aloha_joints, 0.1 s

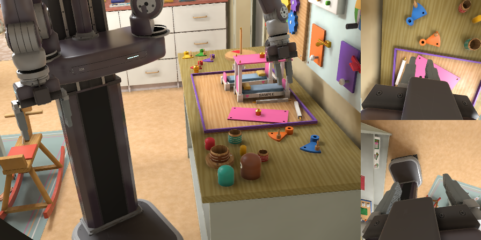R joints 15 10 27 124 0 18 -15, 323 -257 254, 0 0 -100, 0 -100 0, 94. L joints 57 45 16 92 42 25 -127, 359 527 179, 30 -6 -95, -51 -85 -11, 24. Torso joints 780. Base. Camera 1209 -403 667, -77 46 -45, 54 84 -7
[0.990, 0.791, 0.283, 1.609, 0.738, 0.440, -2.215, 0.26, 0.259, 0.183, 0.477, 2.163, 0.003, 0.319, -0.262, 1.00, 0.780, 0.000, 0.000, 0.000]

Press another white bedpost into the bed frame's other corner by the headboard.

[0.933, 0.963, 0.162, 1.549, 0.161, 0.332, -1.680, 0.26, 0.259, 0.184, 0.477, 2.162, 0.001, 0.319, -0.259, 1.00, 0.780, 0.000, 0.000, 0.000]
